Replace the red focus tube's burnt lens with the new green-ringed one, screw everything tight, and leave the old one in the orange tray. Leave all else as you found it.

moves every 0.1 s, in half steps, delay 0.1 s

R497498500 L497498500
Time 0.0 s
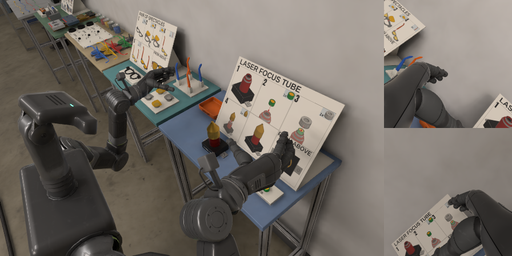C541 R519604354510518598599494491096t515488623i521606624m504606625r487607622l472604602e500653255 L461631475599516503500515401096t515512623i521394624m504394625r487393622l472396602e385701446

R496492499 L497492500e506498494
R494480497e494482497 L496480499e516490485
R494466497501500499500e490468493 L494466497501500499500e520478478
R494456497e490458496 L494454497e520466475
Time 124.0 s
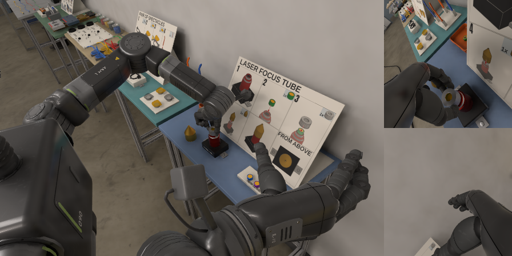C541 R526568310537518591593494463096t515488623i521606624m504606625r487607622l472604602e472615219 L496661429500600499531499405028t515475624i524432625m506432625r490460566l479461559e443586445

L497498503501610499500r500500497l501500497
L497498503500612497500r500500497l501500497e423490552
L496498501499612499500i499505499e408512558
L497496503500610500500m500507498r500500497l500500498
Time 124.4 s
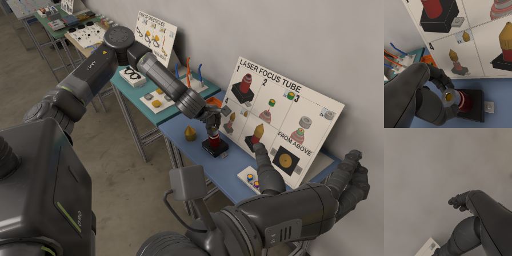C541 R525568310537518591593494464096t515488623i521606624m504606625r487607622l472604602e471614219 L495661429500600500452500413026t516474624i524433625m506433625r490460562l479461555e430583454

L497498503500612500500i499506499r500499497l500500498
L499498501499602499500
L499498501499588499500r500499497l500499498
L499498501500578500500e460500511
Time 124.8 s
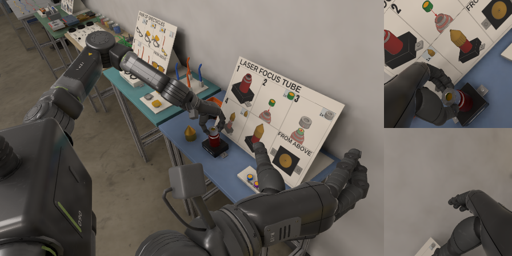C541 R525568310537518591593494464096t515488623i521606624m504606625r487607622l472604602e471615219 L495661429499600500406499465026t516473624i524432625m506432625r490459559l479461553e410587464

L499498501499570501500
L499498501497564500500t500487497m500508497r500499499l500499499
L499498501497560500500
L499498501500558500500e499526504
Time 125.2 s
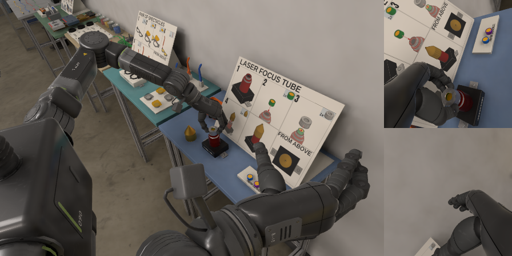C541 R526568310537518591593494463096t515488623i521606624m504606625r487607622l472604602e471615219 L495661429499600500403499524026t516473624i524432625m506432625r490458557l478460552e404587465

L499498501500562500500r499499499l500499499
L499498501500564500500
L499498501500566500500
L499498501500576500500
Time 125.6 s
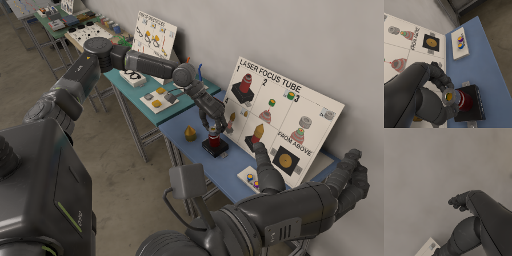C541 R525568310537518591593494463096t515488623i521606624m504606625r487607622l472604602e471614219 L495661430500600501424499565026t516473624i524432625m506432625r490457556l478459551e406592466

L499498501499590501500
L499498501499600501500e578512472
L500498500500608500500
L499498499501612499500
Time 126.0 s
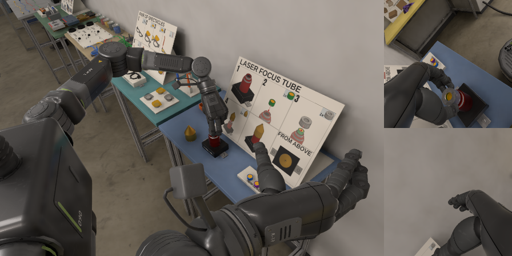C541 R526568310537518591593494463096t515488623i521606624m504606625r487607622l472604602e471614219 L495661430500600500482500598026t516473624i524432625m506432625r490457556l478458550e418596462

L497498500500612500500e593504444
L497498500500612500500
L499498499503612500500
L497498500503610500500e563496445
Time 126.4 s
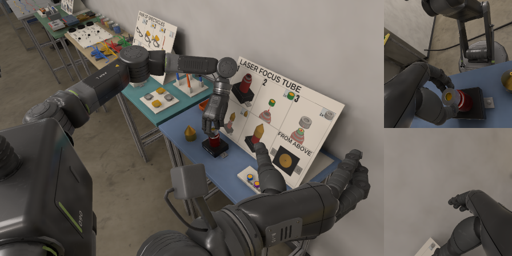C541 R526568310537518591593494463096t515488623i521606624m504606625r487607622l472604602e471615219 L496661430501600500561500579026t515473624i524432625m506432625r490457556l478458550e437598451

L497498500501612501500
L497498500501592501500e530484465
L497498500500546500500t500489497m501507498r500499500
Lt499490498i499505499m501506499
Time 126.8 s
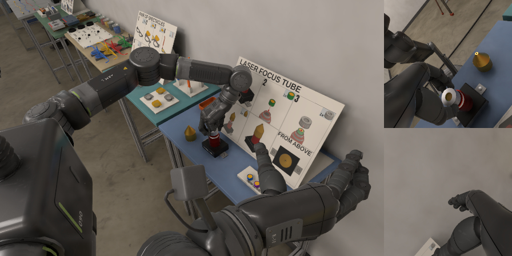C541 R526568310537518591593494463096t515488623i521606624m504606625r487607622l472604602e471614219 L496661429500600500597500524026t516473624i524432625m506432625r490457556l478458550e448596442

Lt499491498
Li499504499
Lt500494499i499502499m500503499
L499498501500494500500t500499500i500501500m500500499
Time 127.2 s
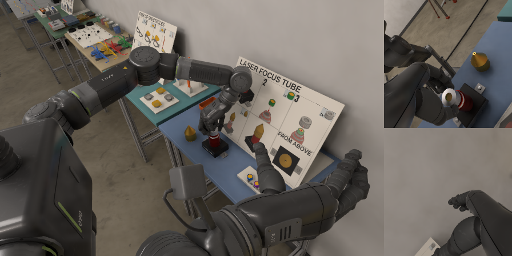C541 R525568310537518591593494463096t515488623i521606624m504606625r487607622l472604602e471614219 L496661429500600500598500518027t515474624i524433625m507432626r490457556l478458550e448596441

L499498501500484500500t500501500i500499500m500499500
L499498501500470500500t501501500i500498500m500499500
L497498500500446500500t501502500i500498500m500498500
L496498501501416499500t501503500i500497500m500497500
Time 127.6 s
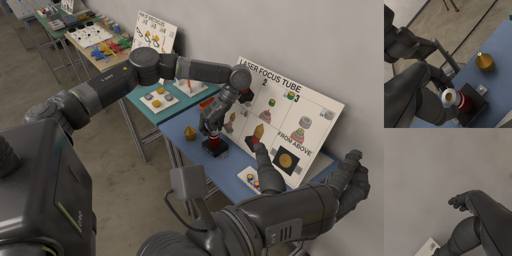C541 R526568310537518591593494463096t515488623i521606624m504606625r487607622l472604602e471614219 L496661429500600500594500535030t515476625i524430625m507430626r490457556l478458550e448597442

L497498503500396500500t500504500i500496500m500496500r500501502l500500502e452502546
L497498503499390499500i500497500r500502506l500501503
L497496503499388499500r500501504l501502506
L496498501499386499500m500500499r500502506l501501503e407498562
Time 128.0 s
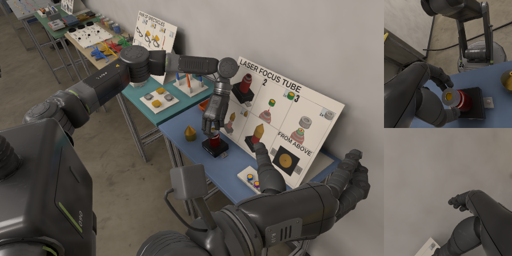C541 R526568310537518591593494464096t515488623i521606624m504606625r487607622l472604602e471615219 L496661430500600501544499590038t515480625i524427625m507426626r490458559l478459553e438598451

L497498500499388499500r500501505l501502503
L497498500499388499500l501501503e403486546
L499496499499394499500
L497496497499406499500r500500501e427480525
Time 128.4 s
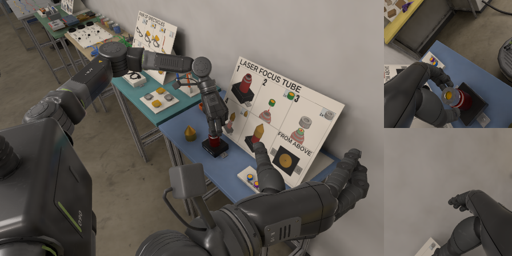C541 R525568310537518591593494464096t515488623i521606624m504606625r487607622l472604602e471615219 L495662430499600501463499593038t515480625i524427625m506427625r490460565l479461558e418596462

Re500498500 L497498497501414499500l500500501e445470514
L497498497501424499500l500500501
L497496497499432499500
L497498497499438499500
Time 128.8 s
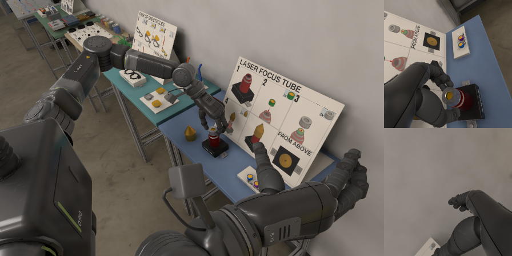C541 R525568310537518591593494464096t515488623i521606624m504606625r487607622l472604602e471614219 L495661430499600501416499554038t515480625i524427625m506427625r490460566l479461559e406591465

L500498497500438500500e487502504
L500498497500436500500e496526504
L500500500500432500500
L500498500500430500500
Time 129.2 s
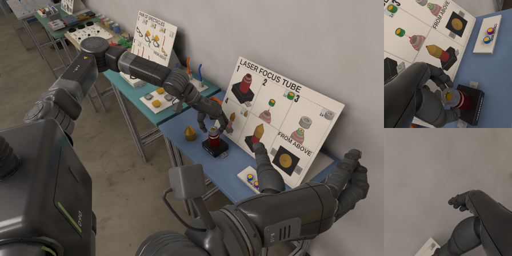C541 R525568310537518591593494463096t515488623i521606624m504606625r487607622l472604602e471614219 L495661429499600500401499510038t515480625i524427625m506427625r490460566l479461559e403592466

L501496499501422499500
L501498499501410499500
L501498499500400500500
L501498499500394500500e591494465
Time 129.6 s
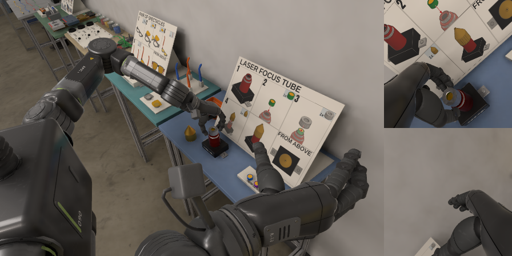C541 R525568310537518591593494463096t515488623i521606624m504606625r487607622l472604602e471614219 L495661429500600500413500451038t515480625i524427625m507427625r490460566l479461559e410593465

L500500500501388501500
L500500500501388501500e596500450
L499500499500388503500
L499498499500388503500e575502448
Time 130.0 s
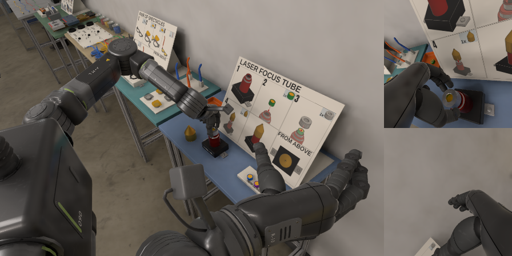C541 R526568310537518591593494463096t515488623i521606624m504606625r487607622l472604602e471614219 L496661430501600500477500403038t515480625i524427625m507427625r490460566l479461559e429593456

Re501502501 L497500497500388503500e570480441
Re503506503 L497500497500388503500e563460439
L497498500500414503500e540472456
L500492500500458500500
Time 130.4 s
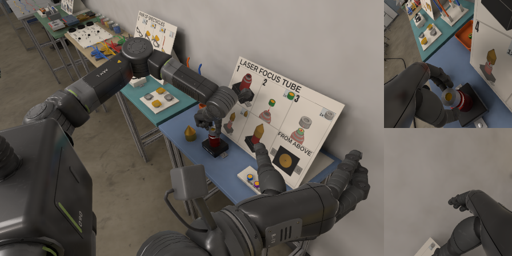C541 R526568310537518591593494463096t515488623i521606624m504606625r487607622l472604602e472615219 L496661429500600500555500416038t515480625i524427625m507427625r490460566l479461559e444590445

L496498501500488500500
hold
L499498501
Lt500494500i500505500m500504500
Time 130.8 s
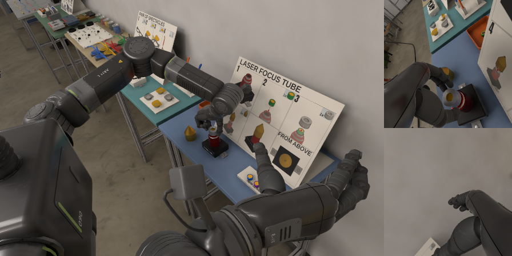C541 R525568310537518591593494463096t515488623i521606624m504606625r487607622l472604602e472615219 L495661429500600500564500423038t515480625i524427625m507427625r490460566l479461559e446588442

L500498500499504501500
L499498501500508500500t500494500i500505500m500504500
L496498501499510499500t500495500i500505500m500504500
L496498501499518499500t500500499i500505500m500499500
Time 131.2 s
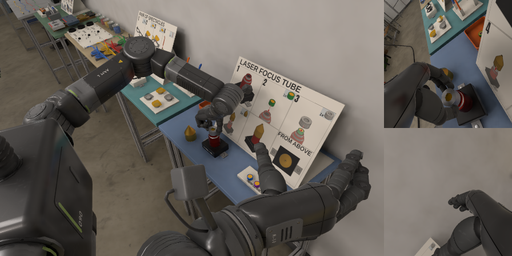C541 R526568310537518591593494463096t515488623i521606624m504606625r487607622l472604602e472615219 L496661429500600500560500420029t515475625i524431626m506430625r490460566l479461559e446588442

L497498500500528500500t500493498i499503499m500502499
L497500500500548500500t501479494i498508497m499508497r500500498l500499498
L499500501500574500500t502468489i498514495m499514495r500500497l501500497e470478523
L496498501500590500500t502474492i499512497m500511497l501499497
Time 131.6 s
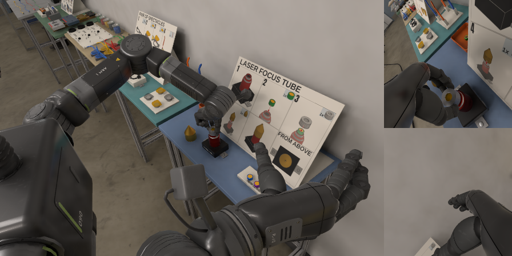C541 R526568310537518591593494463096t515488623i521606624m504606625r487607622l472604602e472615219 L496661429500600499535499406026t516474624i523433625m506432625r490460565l479461558e444587445

L496498501500594500500t502472490i499513496m500512496r500500497l501499498
L497498503500594500500t502469488i498515495m500514495r500500497l501499498e441488543
L497498503499594499500t503466486i497517494m499516493l500500498
L497498503499594499500m499515494r500500497l500500498
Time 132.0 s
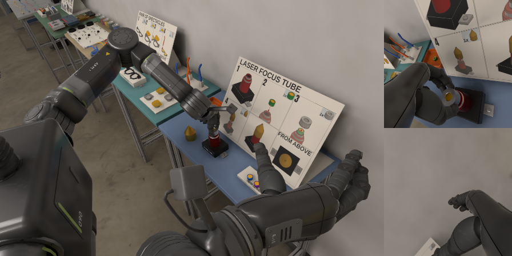C541 R526568310537518591593494464096t515488623i521606624m504606625r487607622l472604602e472615219 L495661429499600500466499406025t516473624i524433625m506432625r490460561l479460555e433583452

L497498503499596499500l500500498e414526549
L497498503501596499500r500499497l500499498
L497498506500596497500
L499498504499590499500
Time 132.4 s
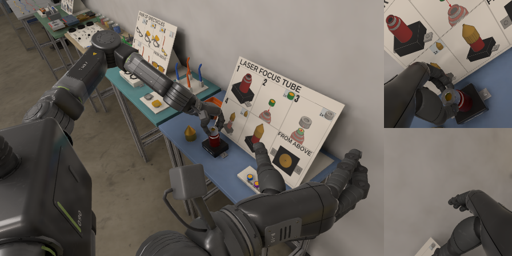C541 R525568310537518591593494464096t515488623i521606624m504606625r487607622l472604602e471615219 L495661429499600501412499452025t516472624i524433625m505432625r490459558l479460552e416587462

L499498504499580499500t502467486r500499498l500499499e452502513
L499498504499572499500
L499498504500566500500
L500498503500562500500t501468487r499499499e491508503
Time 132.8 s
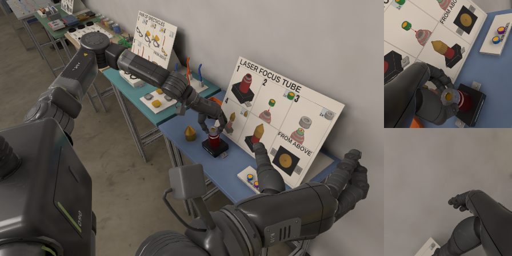C541 R525568310537518591593494463096t515488623i521606624m504606625r487607622l472604602e472615219 L495661429499600501400499510025t516472624i524432625m505432625r490458556l478458551e405588465

L500496503497558500500e496526504
Re500500500 L501498504497562500500e501544504
L501498504499566501500
L500498503500564500500
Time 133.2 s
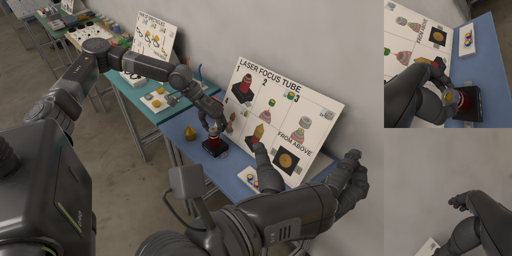C541 R525568310537518591593494463096t515488623i521606624m504606625r487607622l472604602e472615219 L495662429500600501415499553025t515472624i524432625m505432625r489458556l478458551e404593466

L501496501499560499500
L501496501497552500500
L501496501499546501500
L501496501499540501500
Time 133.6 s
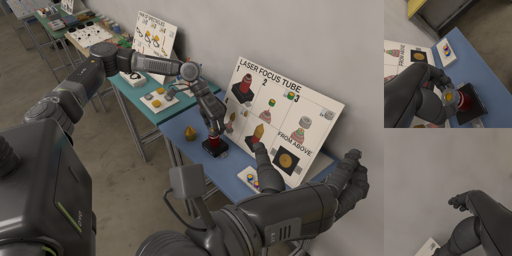C541 R525568310537518591593494463096t515488623i521606624m504606625r487607622l472604602e472615219 L495662430500600501442500581025t515472624i524432625m505432625r489458556l478458551e409597465

L500496500499536501500
L500496500500532500500
L500496500500528500500
L500496500500528500500
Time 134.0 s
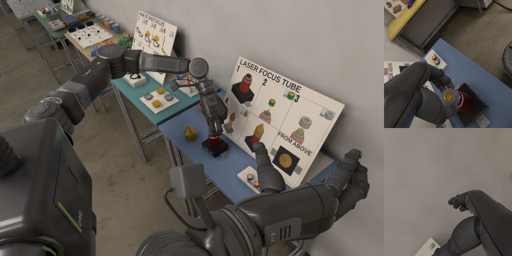C541 R526568310537518591593494463096t515488623i521606624m504606625r487607622l472604602e472615219 L495662430500600501469499595025t515472624i524432625m505432625r489458556l478458551e415599463

L500496500500528500500
L500496500500528500500
L500496500500528500500t501468487i498518494m501516493r500499500e527496488
L500496500499526501500
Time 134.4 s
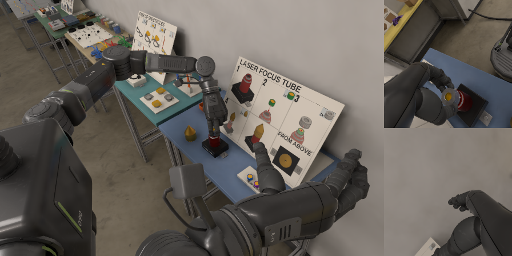C541 R525568310537518591593494463096t515488623i521606624m504606625r487607622l472604602e472615219 L495662430501600500490500599025t515472624i524432625m505432625r489458556l478458551e420600461

L500496500500526500500
L500496500500528500500
L499496499501528501500
L499496499501528501500
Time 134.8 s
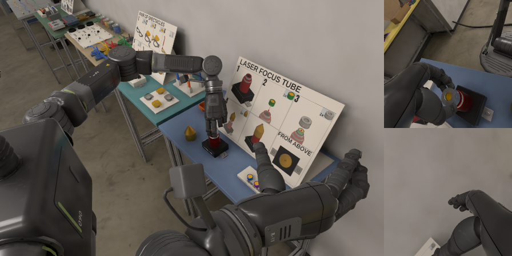C541 R525568310537518591593494463096t515488623i521606624m504606625r487607622l472604602e472615219 L495662430500600500510500599024t513472624i525433625m507431625r490457556l478458551e426600459

L499496499500528500500
L499496499500528500500t505472489i496515495m499516494
L499496499500528500500t506468487i496517494m499517493
L499496499500528500500t505472490i497515496m499516494e523492483
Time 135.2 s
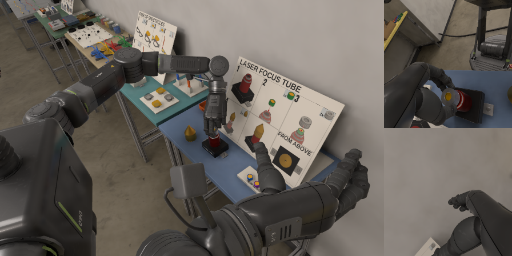C541 R526568310537518591593494463096t515488623i521606624m504606625r487607622l472604602e472615219 L495662430500600500531500595025t513472624i524433625m507431625r490457556l478458551e431601456

L499496499500526500500t504471489i497516495
L499496499501528499500t504470488i497517495m499516493
L499498499501528499500
L499496499500528500500t505468487i498518494m500517493e524492482
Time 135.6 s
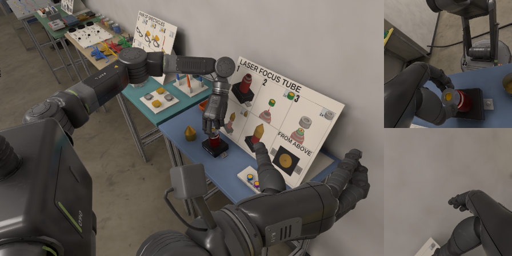C541 R526568310537518591593494463096t515488623i521606624m504606625r487607622l472604602e472615219 L495662430501600500550500587025t514472624i523433625m506431625r490457556l478458551e436600452

L499496499500528500500
L499496499500528500500
L499496499501526501500
L497496500500528500500
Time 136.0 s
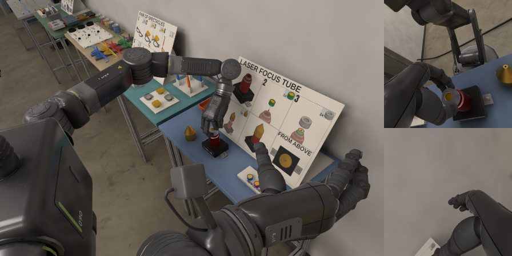C541 R526568310537518591593494463096t515488623i521606624m504606625r487607622l472604602e472615219 L496661430501600500565500576025t515472624i525433625m507431625r490457556l478458551e440599449

L497496500500528500500
L497496500500528500500
L497498500501528499500
L497496500501528499500
